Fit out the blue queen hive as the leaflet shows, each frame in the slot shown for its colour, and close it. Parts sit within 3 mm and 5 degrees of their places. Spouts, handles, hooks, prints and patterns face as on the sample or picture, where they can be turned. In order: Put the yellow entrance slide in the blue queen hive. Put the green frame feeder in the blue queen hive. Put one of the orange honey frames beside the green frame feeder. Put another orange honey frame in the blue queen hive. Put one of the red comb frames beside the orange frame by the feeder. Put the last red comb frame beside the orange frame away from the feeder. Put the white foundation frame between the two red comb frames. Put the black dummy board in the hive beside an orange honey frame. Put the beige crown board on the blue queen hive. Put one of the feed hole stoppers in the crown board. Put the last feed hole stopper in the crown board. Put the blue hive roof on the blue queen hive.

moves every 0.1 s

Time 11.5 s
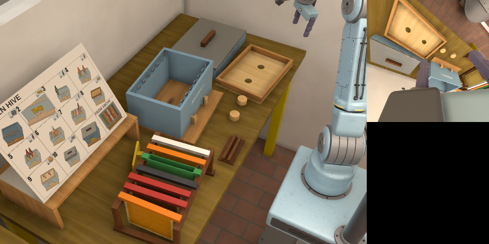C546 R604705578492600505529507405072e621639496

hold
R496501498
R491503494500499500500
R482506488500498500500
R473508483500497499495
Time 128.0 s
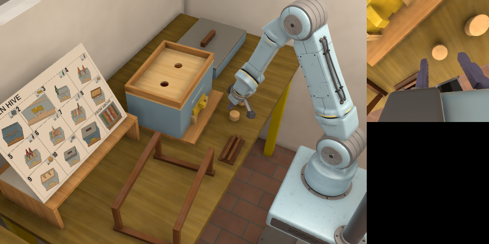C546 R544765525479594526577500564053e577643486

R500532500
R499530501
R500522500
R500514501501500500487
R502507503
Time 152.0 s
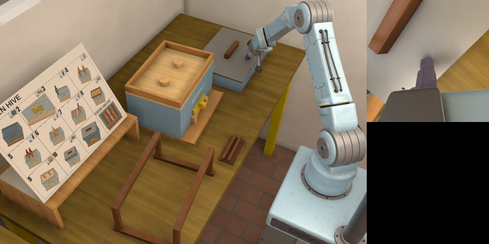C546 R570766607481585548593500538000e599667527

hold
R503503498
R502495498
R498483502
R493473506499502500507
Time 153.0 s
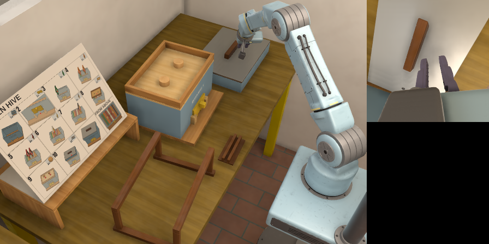C546 R561754613496588547600501507021e581668521

R476500514498531499512e451536499
R477501513498530500500
R480502512498526500505
R485506510499520500500
R490511507499514500500
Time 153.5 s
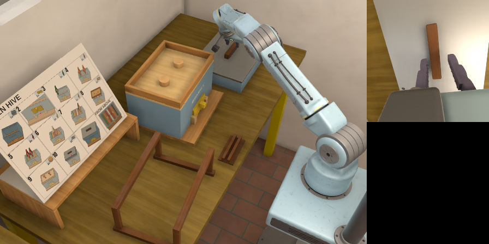C546 R549756621520589540590500455036e562689524

R497517506500508500500
R501523507
R503520507500500500500
R504514505500499500487
R505507501
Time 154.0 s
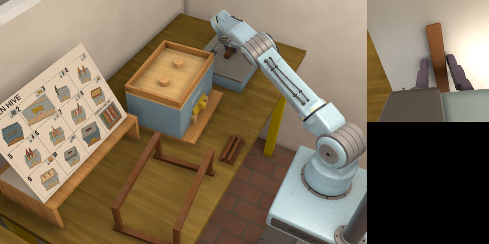C546 R550765624522589539588500452034e562699528

R506502498500500500473
R503499498
hold
hold
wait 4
R501498500
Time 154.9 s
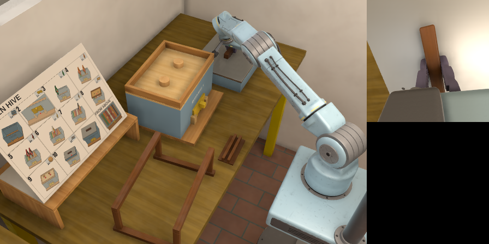C546 R551765623522589539588500452022e562698528

hold
hold
hold
R500491500
R501483499
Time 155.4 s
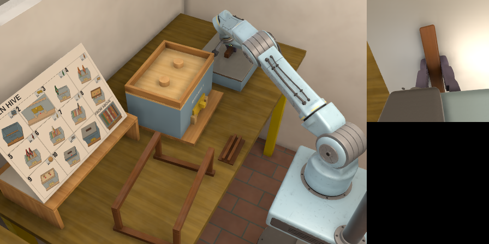C546 R551763623522590539588500452022e562697528

R504471497
R506461495
R507452493
R507448492
R507446492
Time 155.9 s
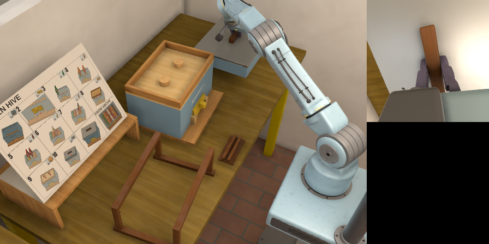C546 R555740620522590539588500452022e565684523

R507446491
R505446491
R503447489
R496451484
R488456477500499500500
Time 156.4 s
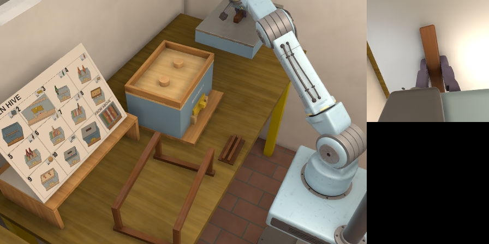C546 R556713613522590539587500452022e568670516

R477468471
R469479466500499500500
R462489463500498500500
R461496463
R461499463500498500500
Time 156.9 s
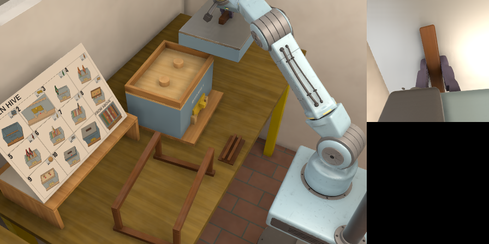C546 R537705594520590539589500454022e562662501

R461499463
R461499464500499500500
R461501464500499500500
R460501463500498500500
R461501464
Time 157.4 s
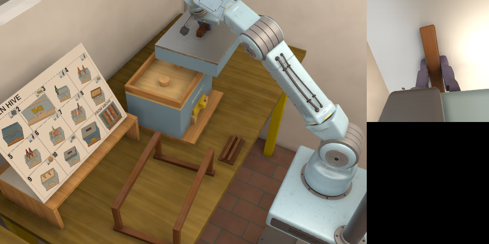C546 R517706576519590540590501456022e553660488

R461502465
R460503465499498500500
R460503465
R462503467
R466503469500499500500
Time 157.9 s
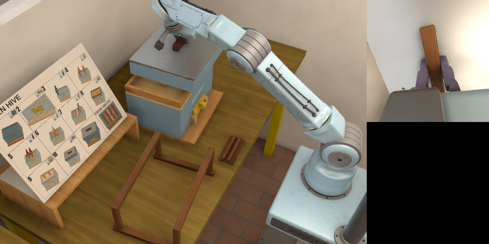C546 R494708555519590540590500457022e543665479

R471503474
R479502482
R486501489
R495499494
R499498498
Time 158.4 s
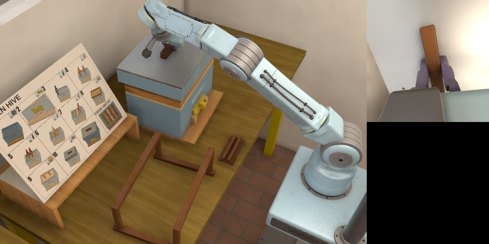C546 R485709548518590540591501458022e539670476

hold
hold
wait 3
R501499499
hold
hold
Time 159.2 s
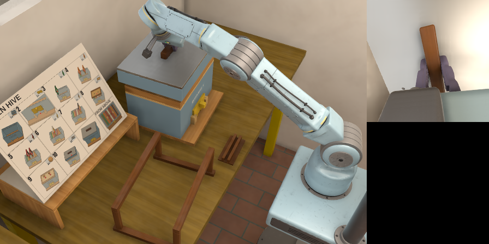C546 R485710548518590540591501458022e539670476

hold
R500499499
R500502499
R500504499501499499500
R501504498
R501504498
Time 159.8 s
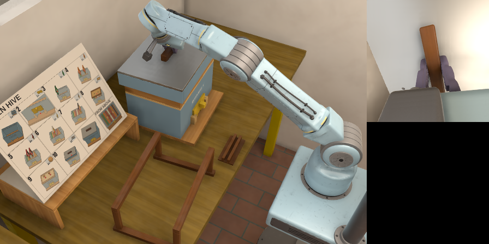C546 R485712548518589541591500459022e539670475

R500503499
R500504499
R501504499
R501504499
R500504500
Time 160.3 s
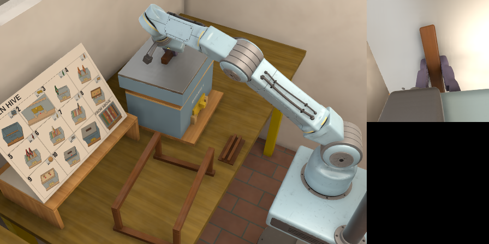C546 R485715548518589541591500459022e538670474

R500504500
R500504500
R500504499
R500504499
R501504499
